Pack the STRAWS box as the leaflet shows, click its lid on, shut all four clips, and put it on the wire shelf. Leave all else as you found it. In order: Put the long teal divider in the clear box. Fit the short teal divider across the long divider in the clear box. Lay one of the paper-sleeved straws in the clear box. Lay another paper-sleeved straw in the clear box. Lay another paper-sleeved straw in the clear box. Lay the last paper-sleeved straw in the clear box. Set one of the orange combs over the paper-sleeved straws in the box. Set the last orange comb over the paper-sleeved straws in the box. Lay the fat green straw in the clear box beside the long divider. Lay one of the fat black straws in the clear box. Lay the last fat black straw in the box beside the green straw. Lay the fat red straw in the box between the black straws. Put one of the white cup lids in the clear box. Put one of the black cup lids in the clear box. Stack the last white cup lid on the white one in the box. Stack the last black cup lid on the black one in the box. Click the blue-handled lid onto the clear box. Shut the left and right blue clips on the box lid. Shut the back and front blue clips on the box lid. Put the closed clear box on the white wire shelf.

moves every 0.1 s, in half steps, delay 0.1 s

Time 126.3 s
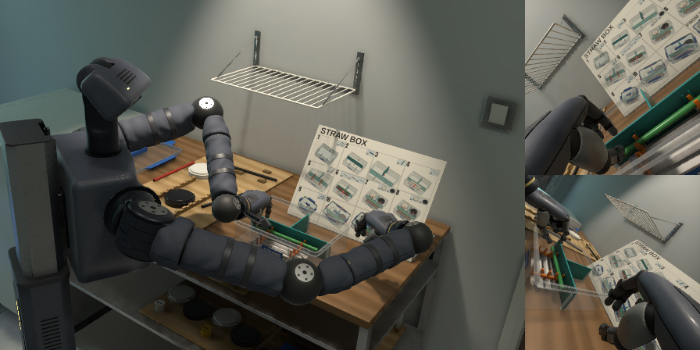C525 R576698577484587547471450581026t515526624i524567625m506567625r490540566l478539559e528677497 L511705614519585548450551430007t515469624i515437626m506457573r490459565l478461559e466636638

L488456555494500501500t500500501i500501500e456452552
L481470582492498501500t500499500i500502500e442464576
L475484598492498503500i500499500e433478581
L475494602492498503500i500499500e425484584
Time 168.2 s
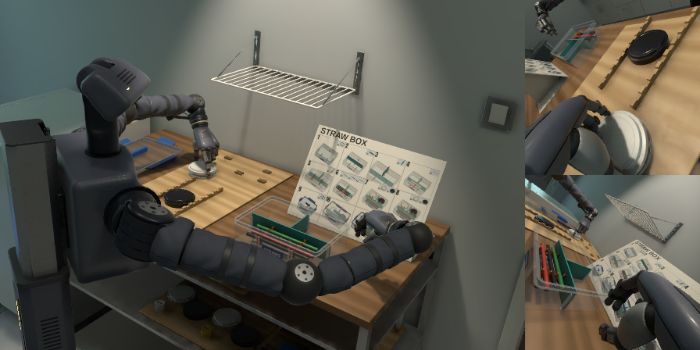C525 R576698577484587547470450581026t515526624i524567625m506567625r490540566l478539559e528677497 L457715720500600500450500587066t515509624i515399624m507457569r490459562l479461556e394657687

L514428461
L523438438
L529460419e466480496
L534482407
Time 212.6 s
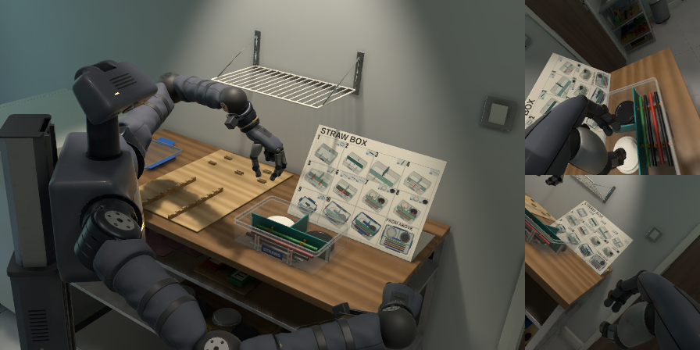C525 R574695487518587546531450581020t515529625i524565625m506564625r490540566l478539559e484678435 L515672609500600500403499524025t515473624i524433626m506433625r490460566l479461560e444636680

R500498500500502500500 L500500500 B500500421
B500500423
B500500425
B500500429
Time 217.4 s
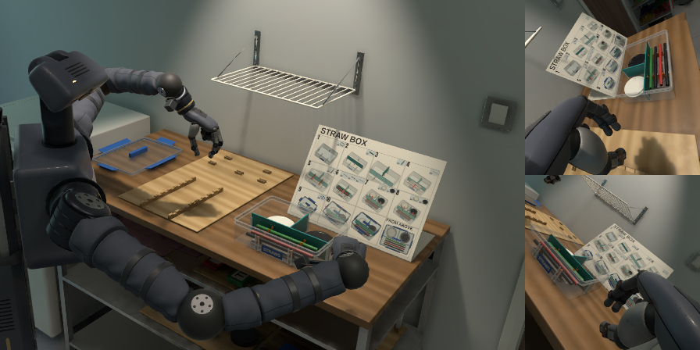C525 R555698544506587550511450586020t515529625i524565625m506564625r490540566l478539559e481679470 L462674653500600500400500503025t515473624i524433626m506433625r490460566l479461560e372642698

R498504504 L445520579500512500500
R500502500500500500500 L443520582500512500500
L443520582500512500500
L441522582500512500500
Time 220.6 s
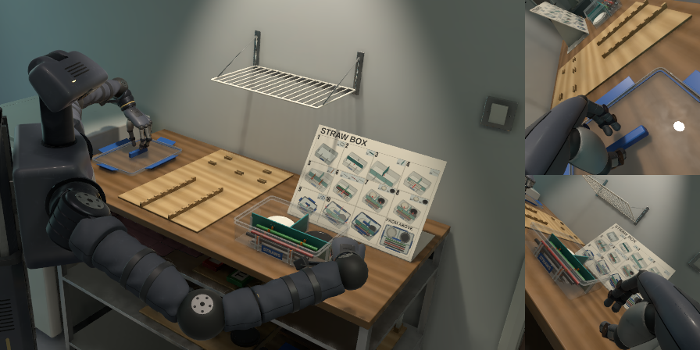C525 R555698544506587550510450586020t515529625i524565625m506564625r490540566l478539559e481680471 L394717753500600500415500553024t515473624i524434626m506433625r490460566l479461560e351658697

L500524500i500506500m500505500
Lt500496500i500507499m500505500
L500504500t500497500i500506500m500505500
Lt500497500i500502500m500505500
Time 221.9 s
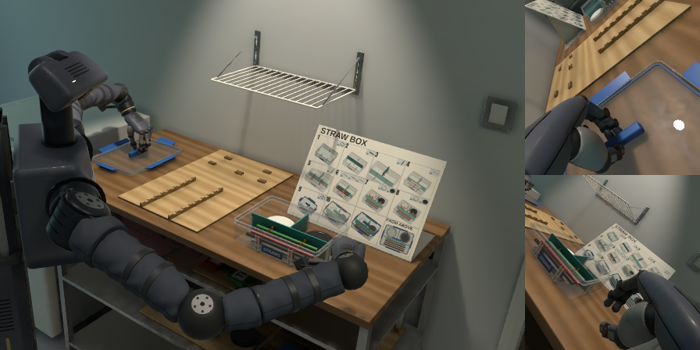C525 R555698544506587550510450586020t515529625i524565625m506564625r490540566l478539559e481680471 L394719754500600501415499553010t515467624i524442625m507442625r490460561l479460555e351658697

L500470500
L500456498m499504498r500499497l500499498
L500436498
L500414498
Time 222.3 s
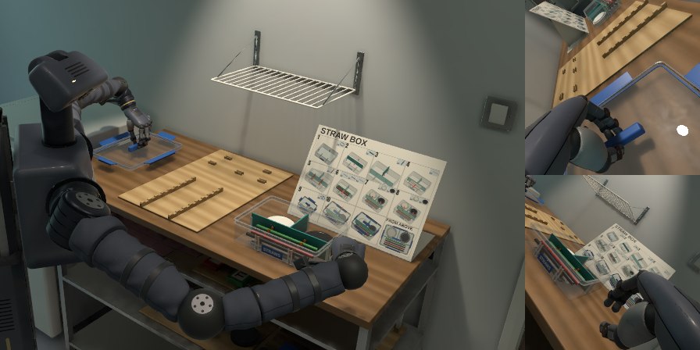C525 R555698544506587550510450586020t515529625i524565625m506564625r490540566l478539559e481680471 L394708754500600501415500553010t515467624i524442625m506442625r491459558l479459553e349657696

L516418482500496500500t501492498r499499498l500499498
L541440456500488500500
L561466438500480500500
L572484429498476500500m500503499r500498499
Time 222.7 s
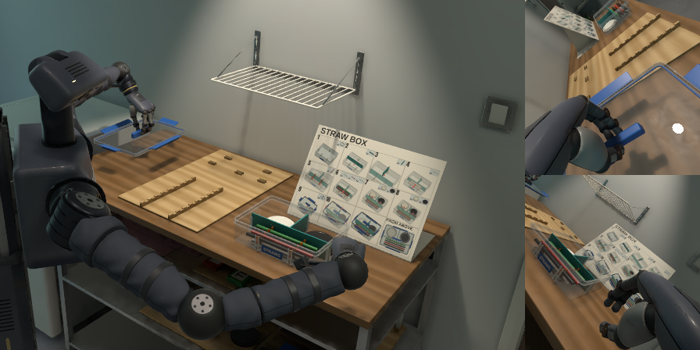C525 R555698544506587550510450586020t515529625i524565625m506564625r490540566l478539559e481680471 L404697744500600501410499543010t515467624i524443625m506442625r490459556l478459551e342660694

L575494424498476498500e466526482
L577498424500476498500
L577498424500476498500
L575498424498476500500
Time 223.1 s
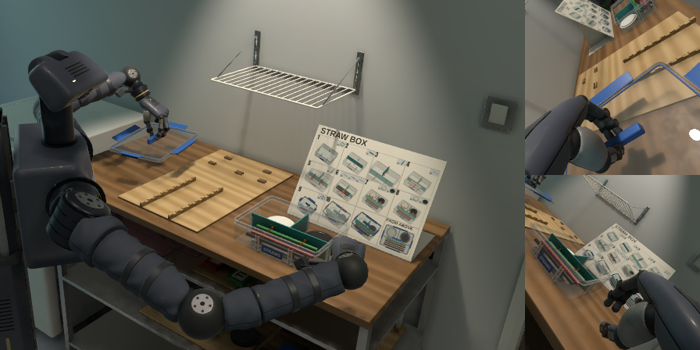C525 R555698544506587550510450586020t515529625i524565625m506564625r490540566l478539559e481680471 L420696727500600501404499526010t515467624i524443625m506442625r490457556l478459551e336663691

L577496424498476500500
L577496424498476498500
L575498424500476498500
L575498424500476498500
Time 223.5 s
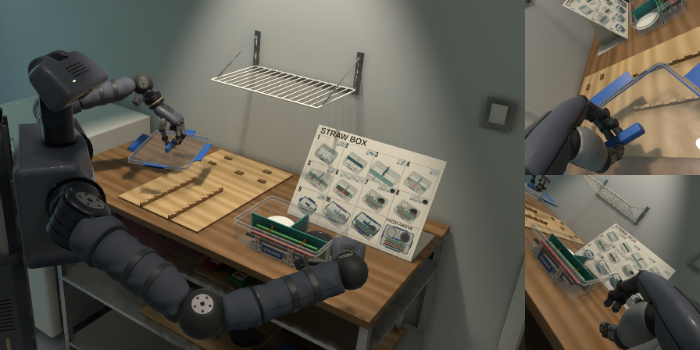C525 R555698544506587550510450586020t515529625i524565625m506564625r490540566l478539559e481680471 L434696712500600501401500511010t515467624i524443625m506442625r490457556l478459551e337661691

L575496424498476498500
L575496424498476500500
L576498426500476500500
L576498426500476500500
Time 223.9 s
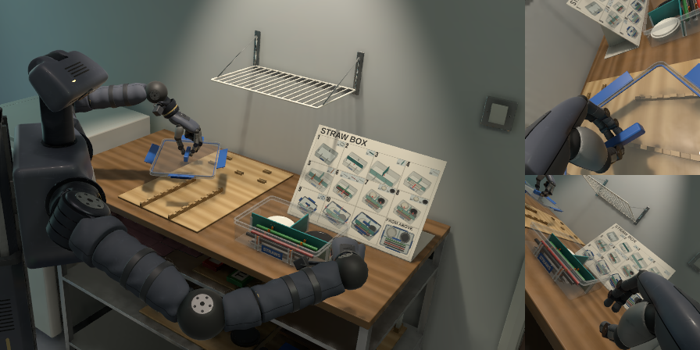C525 R555698544506587550510450586020t515529625i524565625m506564625r490540566l478539559e481680471 L453695693500600501400500490010t515467624i524443625m506442625r490457556l478459551e348657696

L575498424498476498500
L575498424500476498500e589464516
L574498426500476500500e597460512
L574498426500476500500e606462505
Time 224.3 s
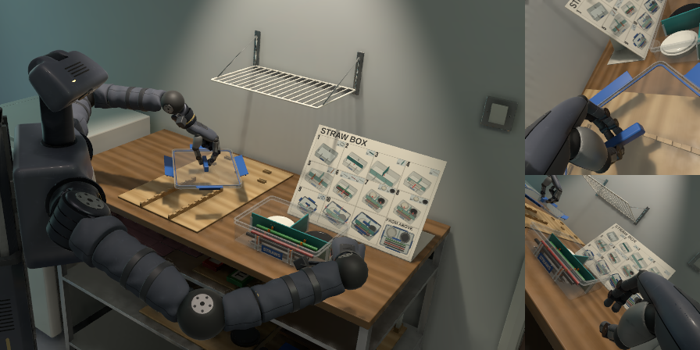C525 R555698544506587550510450586020t515529625i524565625m506564625r490540566l478539559e481680471 L469695677499600501404500473010t515467624i524443625m506442625r490457556l478459551e367650699

L575502424500476500500e613462496
L575500424500476498500
L574500426500476498500
L574500426498476500500
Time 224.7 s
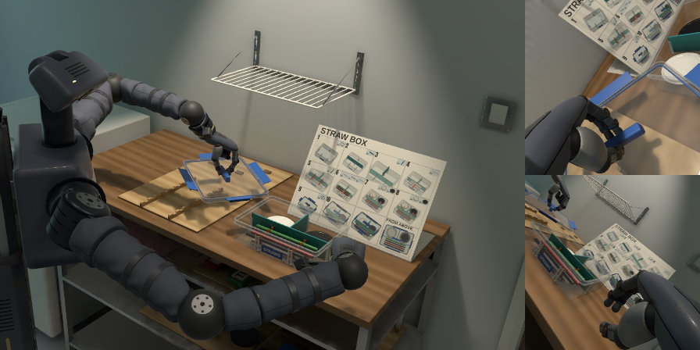C525 R555698544506587550510450586020t515529625i524565625m506564625r490540566l478539559e481680471 L486696660500600501410500456010t515467624i524443625m506442625r490457556l478459551e393642696

L574500426498476500500
L575500424500476498500e617478442
L575500424500476498500e612482434
L574500426500476500500e604488427
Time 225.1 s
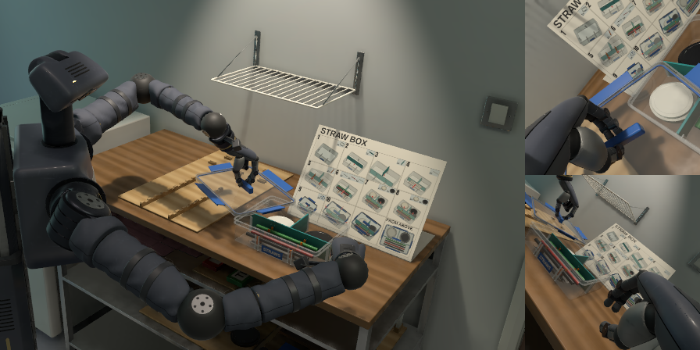C525 R555698544506587550510450586020t515529625i524565625m506564625r490540566l478539559e481680471 L502696643500600500420500440010t515467624i524443625m506442625r490457556l478459551e418638684

L574502426500476500500e599496418
L574502426500476500500e592500411
L574500426500476498500e585506405
L572500425500476498500e575510399
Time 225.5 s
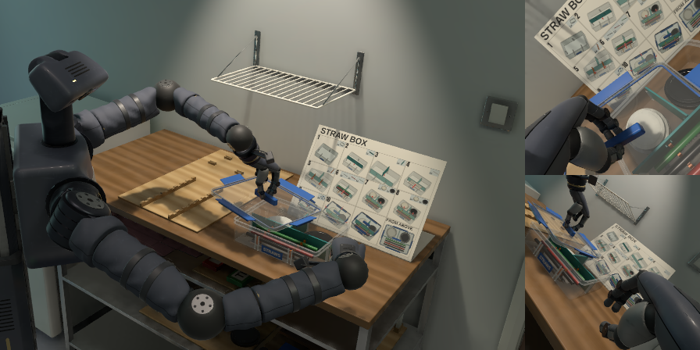C525 R555698544506587550510450586020t515529625i524565625m506564625r490540566l478539559e481679471 L517697629500600500431500428010t515467624i524443625m506442625r490457556l478459551e439638664

L568500429500478498500e565512396
L563498436502480498500e553516399
L548504451500486500500e539514416
L527512471500492500500
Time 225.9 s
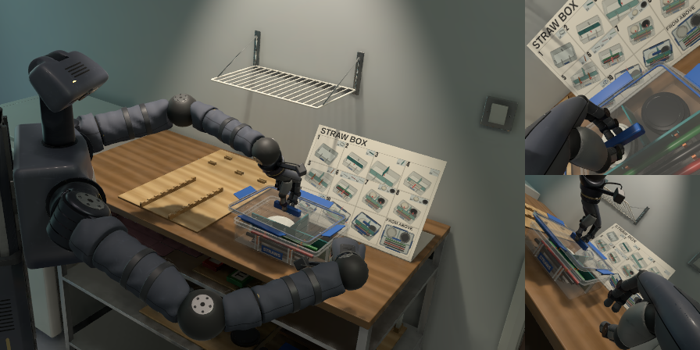C525 R555698544506587550510450586020t515529625i524565625m506564625r490540566l478539559e481680471 L530698614499600500442500419010t515467624i524443625m506442625r490457556l478459551e450642643

L511510491500496498500
L502504500
L500500502
hold
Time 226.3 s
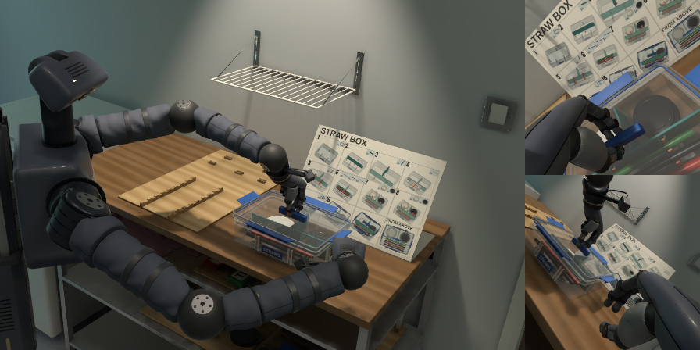C525 R555698544506587550510450586020t515529625i524565625m506564625r490540566l478539559e481680471 L531699613500600500443500418010t515467624i524443625m506442625r490457556l478459551e452643640

L500498500
hold
L500498502500498500500
L502502502500496498500
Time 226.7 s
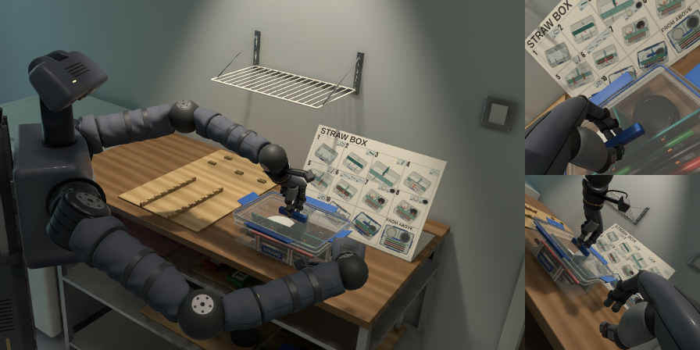C525 R555698544506587550510450586020t515529625i524565625m506564625r490540566l478539559e481680471 L532699613500600500444500417010t515467624i524443625m506442625r490457556l478459551e452643640

L502506500502496498500
L500508500502498500500
L498508500
L498510500
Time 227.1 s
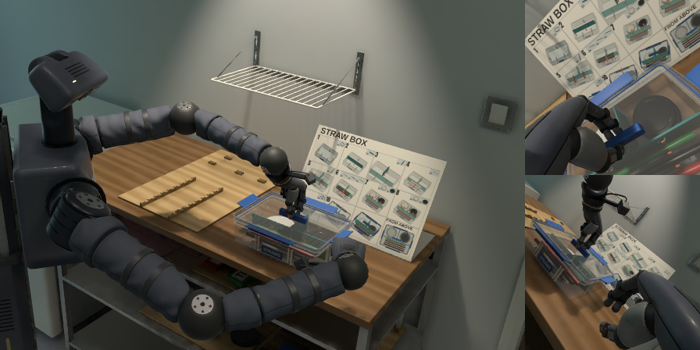C525 R555698544506587550510450586020t515529625i524565625m506564625r490540566l478539559e481680471 L532702613500600501445501416010t515467624i524443625m506442625r490457556l478459551e452644639

L500510500
L500510500
L500514500
L500514500
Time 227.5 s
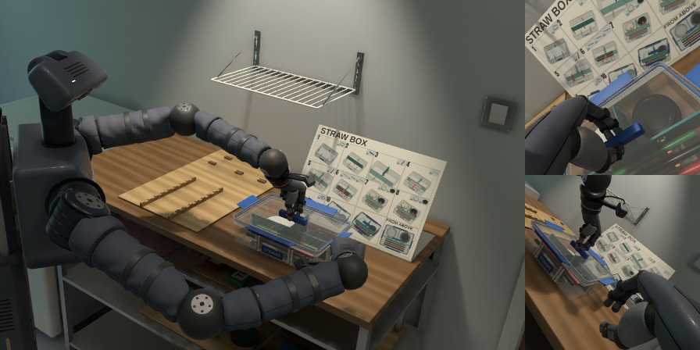C525 R555698544506587550510450586020t515529625i524565625m506564625r490540566l478539559e481680471 L532703613501600501445502416010t515467624i524443625m506442625r490457556l478459551e452645639

L500512500i499504499m500504498
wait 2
R506496521498502502500t500507500i500495500m500495500 L500506500t502489497i499505499m500504498
R512492539494506503500 L500502500t501492498i500504499m500503499
R513494552485512504500i500495500m500495500 L500502500t500497499i500502499m500501499
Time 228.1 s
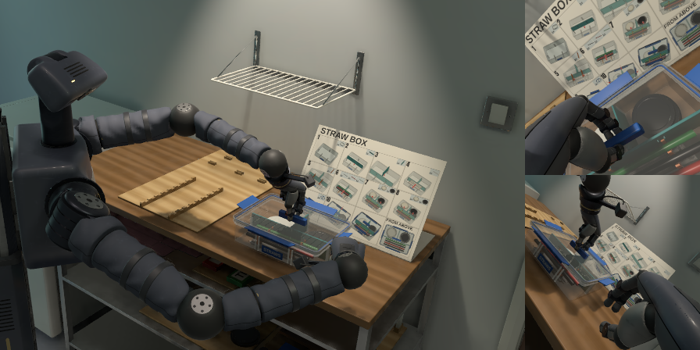C525 R556697548506588548512452587013t515534625i524561626m506561625r490540566l478539559e483679473 L532702613501600501445502416010t515467624i524443626m506442625r490457556l478459551e452645639

R512496558479520506500t500506500i500494500m500495500 Lt500501500i500499500m500499500
R517494566477524508500t500505500i500495500m500495500 L500500500t500502500i499498500m500498500
R520496579477524510500t500505500i500494500m500495500 Lt500503500i500496500m500497500
R521498587475524509500t500505500i500494500m500495500 L500498500t500504500i500496500m500496500
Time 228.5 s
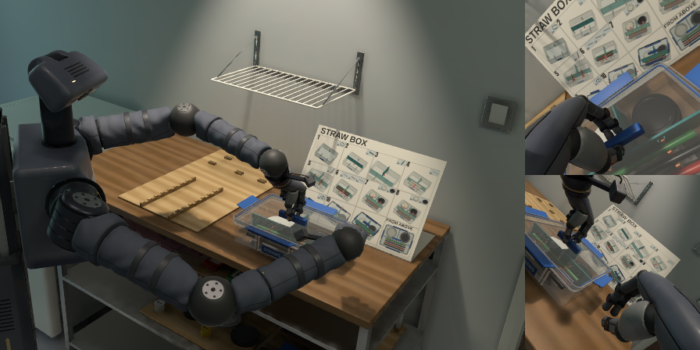C525 R559697560506594534527466590002t515539625i524556626m506556625r490540566l478539559e488674482 L532702613501600501445501416013t514469624i523441626m506440625r490457556l478459551e452645639

R521498589475524507500t500503499i500498499m500499499e532454576 L500494500t501496501i500506500m500503501r500503510l501502509
R519498583475524507500t501507498i499497499m500497499r500500499e529450584 L498480502i500506500m500504501
R520500575475524507500t501511496i499495498m499495498r500500497l501500497e522460593 L491470505t501494500i500507499
R517502566477522508500t501512496i499494498m499494498 L472476517t500498499i500502499m500506499
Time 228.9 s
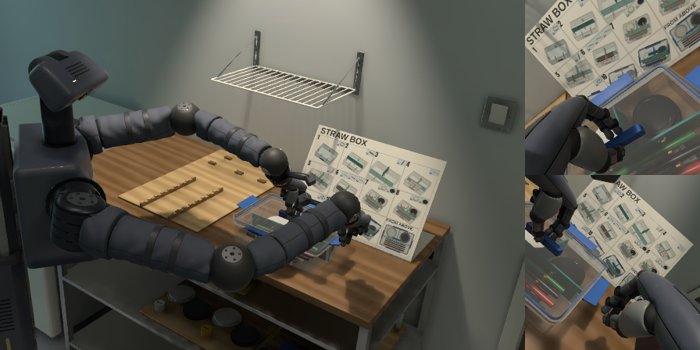C525 R564697579503599512547488588000t515544624i524553625m506553625r490540565l479539559e494664500 L531699614501600501445501416009t515467625i524444626m506442626r490460565l479461559e452643640

R512506556479520506500t500504499i500498499m500498499r500500497 L448488533m500506499
R510510541486514502500r500500497l500500498 L431498547m500505500e461478580
R507514529492508501500l500501498 L420498556498502502500t500499500i500501500m500499500
R502510514496504500500r500501498 L416498555t500494499i499503499m500500499r500500499l500500499
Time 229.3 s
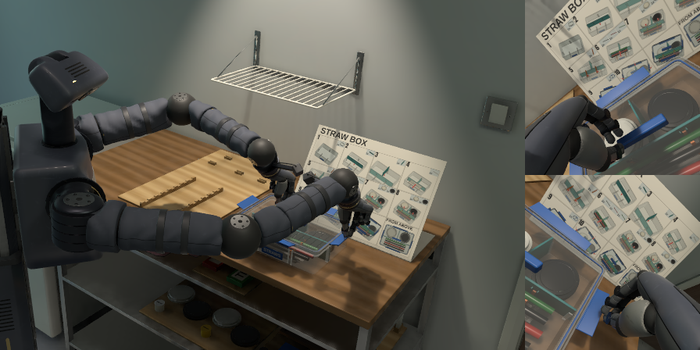C525 R567699588500600502556499583000t515544624i524552625m506553625r490540561l479539556e495660515 L520697622501600501445502416006t515466624i524444625m506447625r490460566l479461560e444639656

L416500553500502502500t500497500i500503500m500502500r500500501l500501500
L422504550t500496500i500504500
R500500498500500500500 L431508547500502502500t500497501r500500501e447496559
R500500500 L448510535e459496542
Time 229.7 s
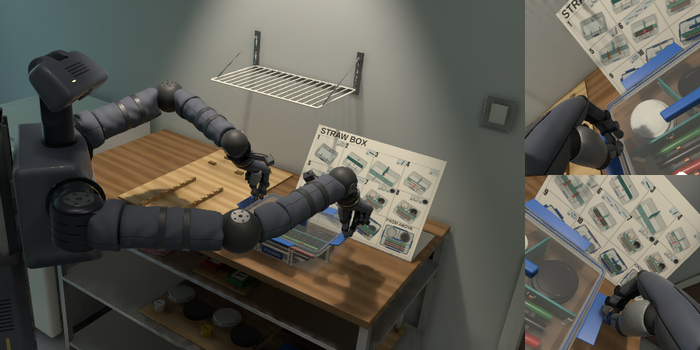C525 R567700589500600500557500582000t515544624i524552625m507553625r490541560l479540555e495660516 L502698633501600501444501417000t515462624i524448625m506449625r490460566l479461560e432638672

L467510523t500496500m500501500e473502527
L485508510t500497499i500502499m500502499e489502511
Lt500493498i499504499m500504499r500500498l500499498
Lt501489496i498506498m499506497r500500497l501500497
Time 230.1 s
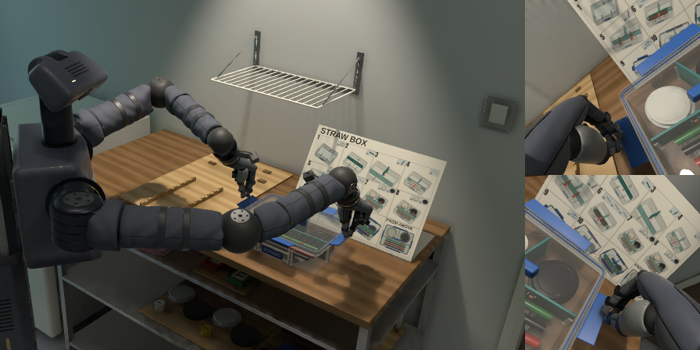C525 R567700589500600500557500582000t515544624i524552625m507553625r490541560l479540555e495660516 L496700638500600500443500418000t515460624i524449625m506449625r490460566l479461560e428638676

Lt500496499i499502500m500502499r500500497l501500497
R500502500 Lr500500497l501500497
R502512498 L498510498i500502499r500500497
R505524494 L498522498i500502499r500499498
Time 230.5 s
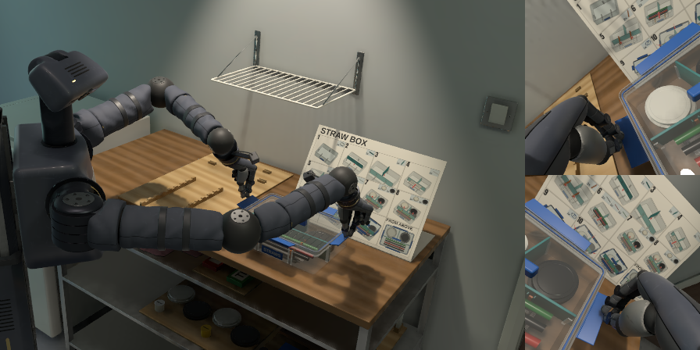C525 R567700589500600500557500582000t515544624i524552625m507553625r490541560l479540555e495661516 L496700638500600501443500418000t515459624i523450626m507450625r490460563l479461556e429638676

R505530494 L498528500l500499500
R502528496 L498528502
R500524500t501505498i499497499r500500501 L498526502l500499500
R500522500t501510496i498495498m499495498r500501500 L498522500t501492497i499503498m499503498
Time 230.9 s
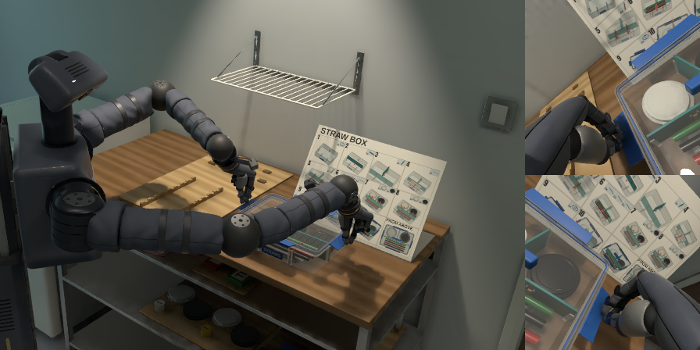C525 R568706588500600500557500582000t515544624i524552625m507553625r490541560l479540555e495664516 L496706637500600501443500418000t515459624i524450625m507450625r490459561l479460556e429641676

R498518502t501511496r500501498l500501498 L502518498t501489496i498505498m499505497r500499498l500499498
R496514504 L504514496t501489496r500500497
R493510505i499495498r499501497 L507510495r500500497l500500498
R491508505l500501498 L509506495r500499497l500499498
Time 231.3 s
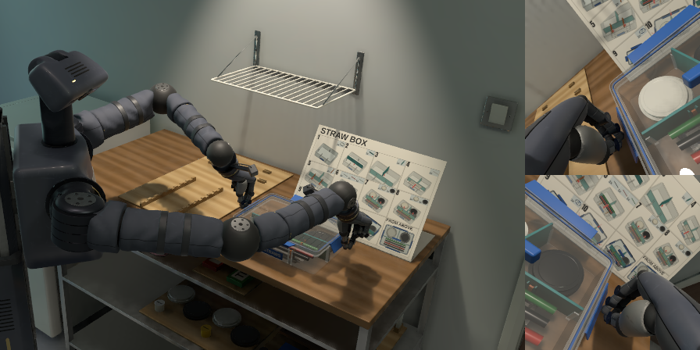C525 R567710589500600500557500582000t515545624i523552625m506552625r490542558l478541553e495666516 L496710637500600501443500418000t515458624i523451625m506451625r490459559l479459554e430643675

R489504505t501506498i499496499m500497499r500501497 L509504495l500499498
R489502507t501502499i500498499m500499499r500501499l500500499 L509504493t501497499i500501500m500501500l500499498
R491502509r500500501l501499501 L509502493r499499500l500501500
R491502507t500503499i500499500m500499499r500499503l501499502 L507500495i500501500r499500502l500501502
